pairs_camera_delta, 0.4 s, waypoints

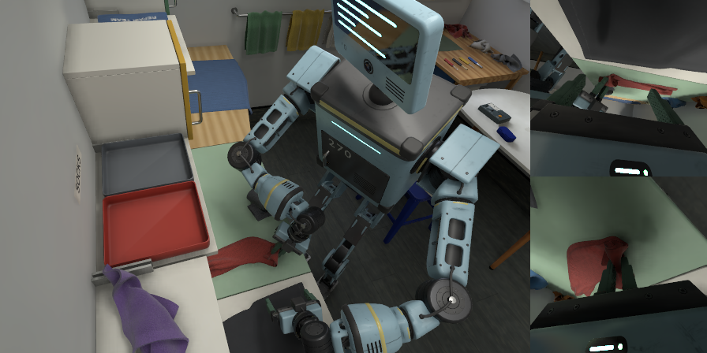R 40 262 1096, -48 62 63, 82 57 7, 11. L 67 362 938, -26 -12 96, -96 14 -25, 110. Base. Camera 1012, 10 -65 -75

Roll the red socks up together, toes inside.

R: position x=+0 y=+0 z=+0 rotation rx=+0.0 ry=+0.0 rz=-0.1 grip=-5 | L: position x=+1 y=+0 z=+0 | base forward=+0 left=+0 turn_left=+0.0
